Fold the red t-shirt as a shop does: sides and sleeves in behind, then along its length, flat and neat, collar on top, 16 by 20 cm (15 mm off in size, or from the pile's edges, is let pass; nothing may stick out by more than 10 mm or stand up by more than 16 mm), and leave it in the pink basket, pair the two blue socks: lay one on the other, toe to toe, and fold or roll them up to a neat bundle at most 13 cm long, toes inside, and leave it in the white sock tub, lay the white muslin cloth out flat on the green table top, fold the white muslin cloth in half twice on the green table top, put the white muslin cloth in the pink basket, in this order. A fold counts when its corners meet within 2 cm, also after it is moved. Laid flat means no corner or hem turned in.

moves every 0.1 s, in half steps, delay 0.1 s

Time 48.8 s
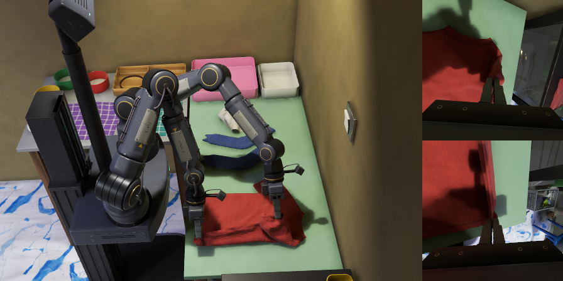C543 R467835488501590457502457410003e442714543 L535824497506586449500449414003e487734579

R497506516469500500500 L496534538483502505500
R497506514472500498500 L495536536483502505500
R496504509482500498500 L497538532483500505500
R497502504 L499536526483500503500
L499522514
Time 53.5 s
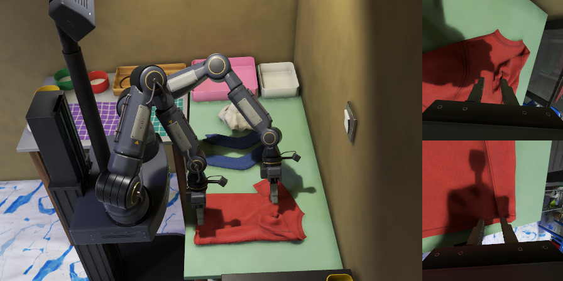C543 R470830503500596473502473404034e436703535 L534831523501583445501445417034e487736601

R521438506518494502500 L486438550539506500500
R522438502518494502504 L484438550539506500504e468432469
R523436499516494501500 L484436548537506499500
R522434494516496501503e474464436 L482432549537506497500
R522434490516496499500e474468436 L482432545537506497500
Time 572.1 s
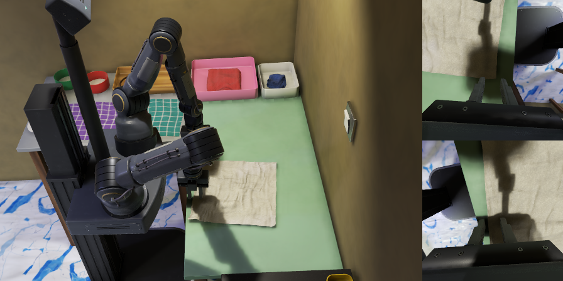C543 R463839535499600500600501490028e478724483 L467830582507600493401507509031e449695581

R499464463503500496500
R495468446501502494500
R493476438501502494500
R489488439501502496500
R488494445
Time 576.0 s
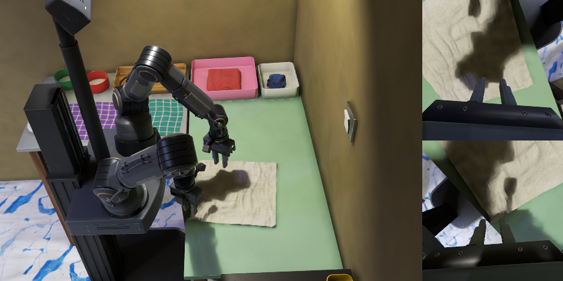C543 R460832512504600502579498439027e462711464 L491823557501600499421502561028e441703551

R500500498502538502500 L553494434502538500500
R498500498502538500500 L551498434502536500500e515538464
R498498500502538500500 L551500432504538501500e510548453
R498498500502536500500 L551502432502538498500e513548460
R500500498502536500500 L551506432502538498500e515550462
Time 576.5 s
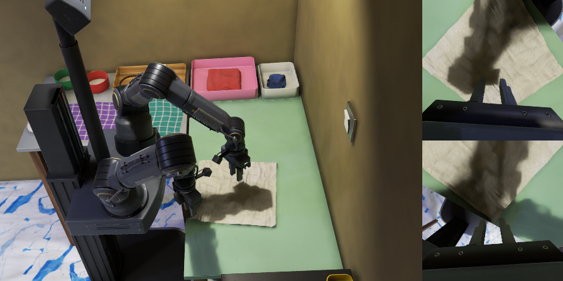C543 R460832512503600503554501416027e461711464 L504823539500600502446499584028e444713541

R498500498502538500500 L551510432502538498500e517554462
R498500498502538502500 L549512430502538498500e522554469
R498500498502538502500 L550514428501538496500e523560472
R501502496502538500500 L549516430501538496500e523564474
R499502496502538500500 L550520428502538498500e530572479
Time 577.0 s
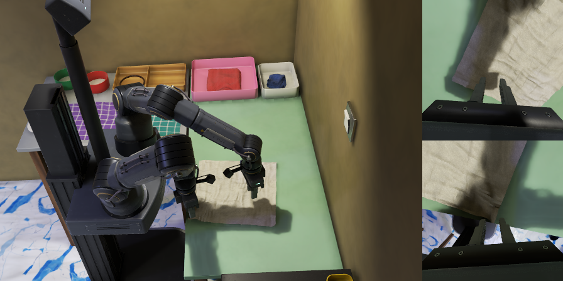C543 R460833511503600503523503403027e461711463 L518826520503600504477497597028e449728533

R497502495502538500500 L550522426502538498500e537576486
R499502496502536500500 L547524429500536498500e535582488
R499500496502532500500 L542522434501532496500
R498500498502526500500 L532518447500526498500
R498500500500520500500 L523514462500520498500
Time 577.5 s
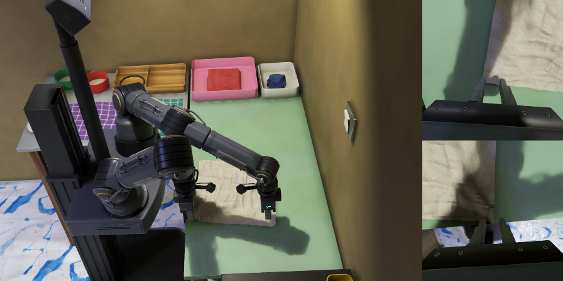C543 R460833509504600504493505400027e460711462 L529832503505600505507495600028e458748530

L512506480
hold
hold
hold
L500498502
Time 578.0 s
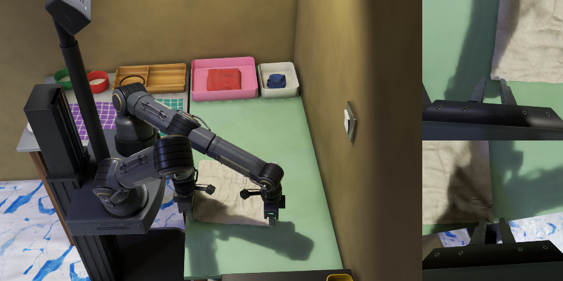C543 R460833509504600504489504401027e460711462 L531833500506600505511495599028e460751531

R500502502 L500500502
R500510502 L498510502
R498520502 L494520499
R495526503 L494526499498502500500
R497526504 L496526499
R497522504 L496526499
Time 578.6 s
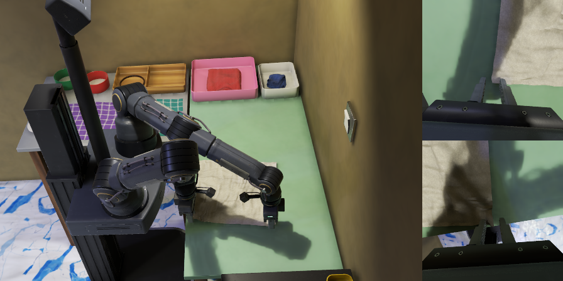C543 R460838509504600504489504401027e466716462 L530838500506600504512496599028e460754531

R498516502 L496524499
L496514499
hold
hold
hold
hold
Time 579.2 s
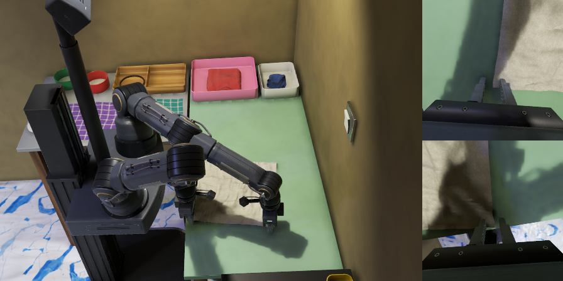C543 R460840509504600504489504401027e468719462 L530842499506600504512496599028e461756530

hold
L499496504
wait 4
R498500502 L498500502
R498502502 L498502502
R498504502 L497504504
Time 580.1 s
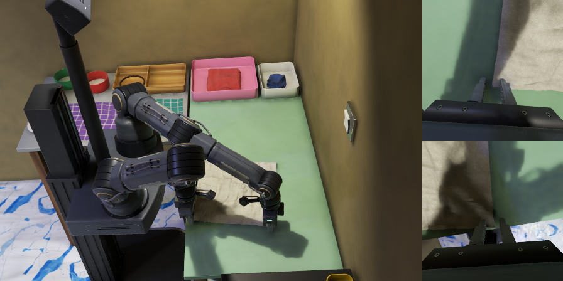C543 R460841509504600504489504401027e468719462 L530842499506600504512496599028e461756530

R500504502 L497504504
R500504502 L498504502
L500504502
R498502502 L500504502
R498504502 L500506502
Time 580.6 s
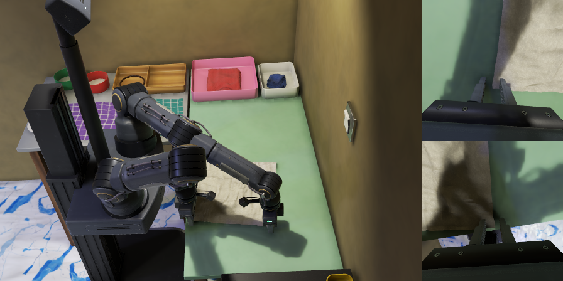C543 R460842509504600504489504401027e469720462 L530843499506600504512496599028e461757531

hold
R500502502 L499504504
R500502502
hold
hold
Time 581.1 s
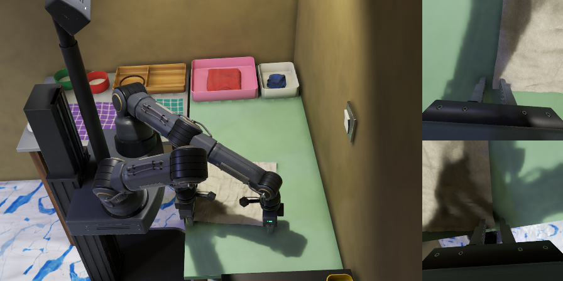C543 R460843509504600504489504401027e469721462 L530843499506600503512496599028e461757531

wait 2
R500500502
R500502502 L500502502
hold
R498502500500502498500
L500504502
R498502502500500498500
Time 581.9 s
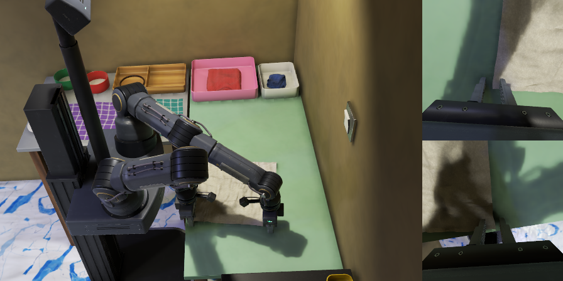C543 R460843509503600504488504401027e470722462 L530843499506600503512496599028e461757531

hold
hold
R502500500
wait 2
R502500502500500498497 L499504504500498500496
R502500502500500500500 L499504506
R501500504502500502493 L499502506500500498492
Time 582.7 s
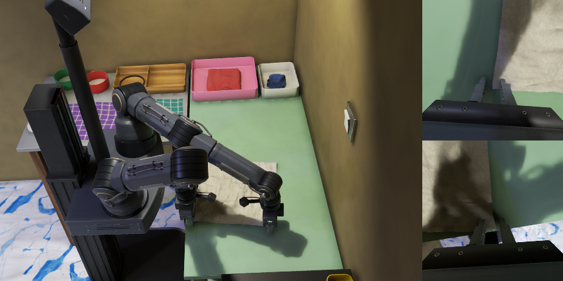C543 R460843509502600504488504401027e470722462 L530843499505600503512496599028e461757531

R501500506501498504500 L501502508
R501500506501498504488 L499502508500500500496
R501500506 L500504510
R501502506500500500495 L499504508500500500496
R501502508 L499504508
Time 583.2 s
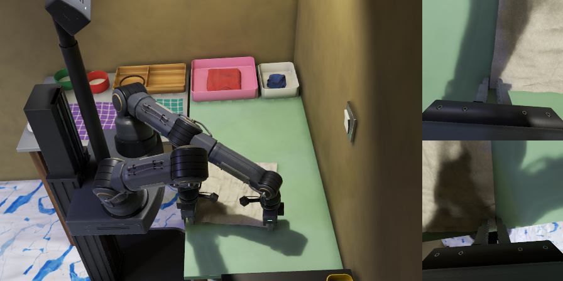C543 R460843510499600505488505401011e470721463 L530843500505600503512496599012e461756531

R499502508500500500497 L499504506500500500497
L499504508
R499502506500500500497 L499504508500500500497
R499502506 L498504510
R499502506 L498506510
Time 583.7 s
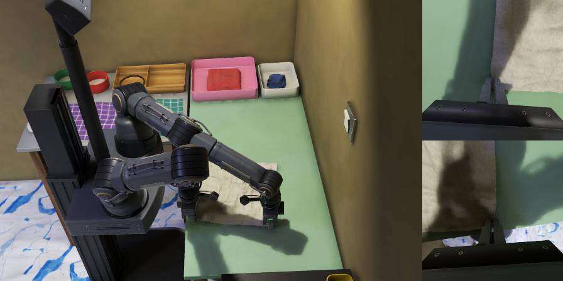C543 R460843511499600505488505401002e470721464 L530843501506600503512496599006e461756531

R499502506 L498506510
R499502506
L499504506
hold
L497504506
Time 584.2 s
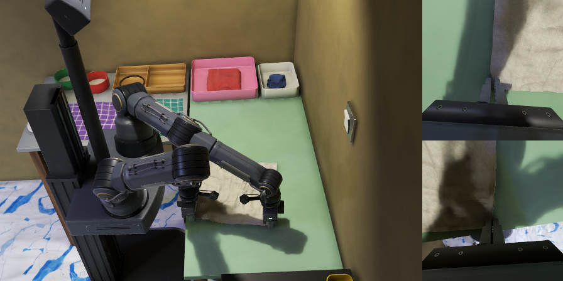C543 R460843512499600505488505401002e471722464 L531843502506600503512496599006e461755531

L497504506500498500490
hold
hold
hold
L497508504500500500500
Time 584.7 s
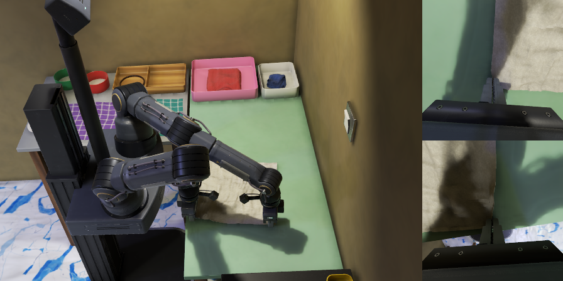C543 R460843512499600505488505401002e471722464 L530842502506600503512496599002e461755531

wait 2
L498508502
R500498502 L497504504
R499486504 L497494506
R501470508 L497482508
R501452514 L498466514
R501448518 L496456520
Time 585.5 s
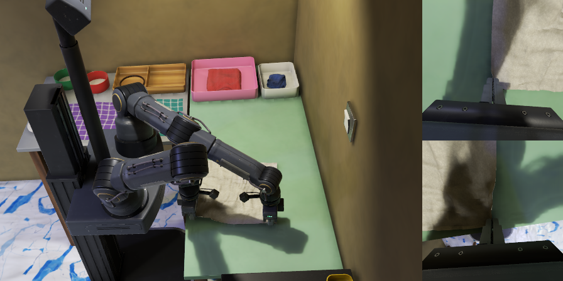C543 R461839513499600505488505401002e467716465 L530840503506600503512496599002e460751531

R499464514 L497466516
R499486506
hold
R500500502
hold
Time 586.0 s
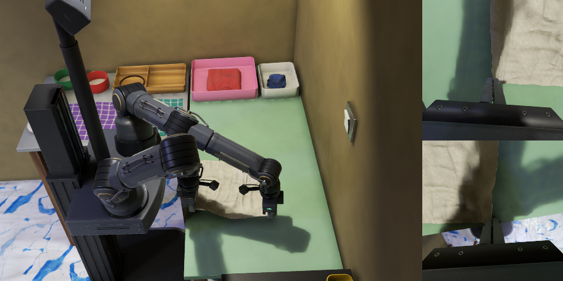C543 R461833515499600505488505401002e464713465 L530835505506600503512496599002e459748531

L498498502
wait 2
R499502504
hold
R498500502
hold
R497492504 L499492504
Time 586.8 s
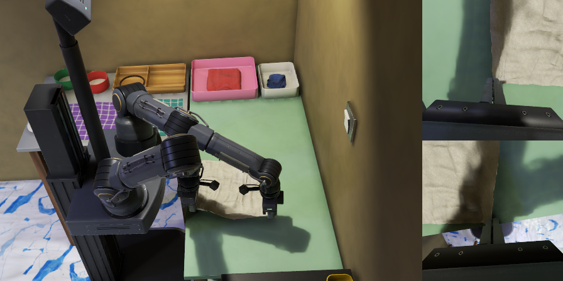C543 R461834515499600505488505401002e464713465 L530834505506600503512496599002e459748531

R499484508498500500500 L500480510498500500500
R499474514494500499500 L501468516496500499500
R500464522492500501500 L502456525494500501500
R501460529491500503500 L504452533492500501500
R500460535491500503500 L505452540492500501500
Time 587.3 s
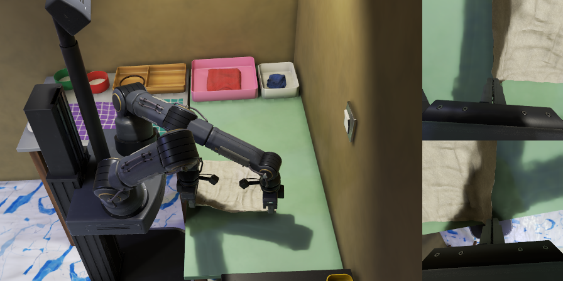C543 R461828518499600501488501401002e462709468 L531827509505600500512499599002e458739533

R499462538492500501500 L504456543492500501500
R502464543492500501500 L506462548492500501500
R503466549492500501500 L507466554492500501500
R504472556491500503500e520506538 L505472560494500501500
R504478558494500501500e523512541 L505478564494500501500
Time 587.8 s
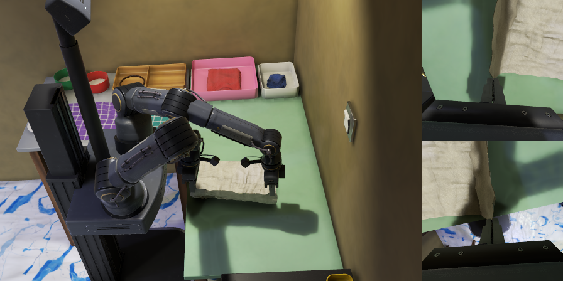C543 R462818529498600494489493401002e463707477 L533818521505600492512507599002e459728540

R504484558494500501500 L505484564494500501500
R504488558494500501500 L505488564494500501500
R504494558494500501500 L505494564494500501500
R506496558494500501500 L507496564494500501500
R506498558494500501500 L507498564494498501500
